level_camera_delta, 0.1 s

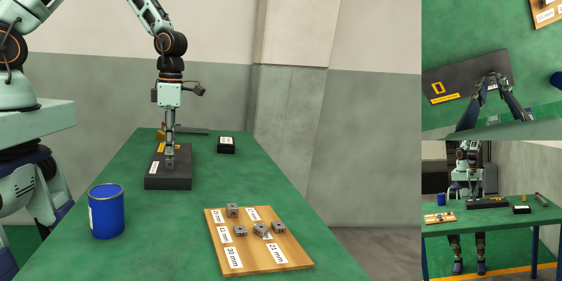R -105 237 707, 0 100 -1, 6 -1 -100, 23. Base. Camera 343, 2 29 96, 100 -6 0

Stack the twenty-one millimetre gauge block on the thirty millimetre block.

R500505500500500500492 B500500500
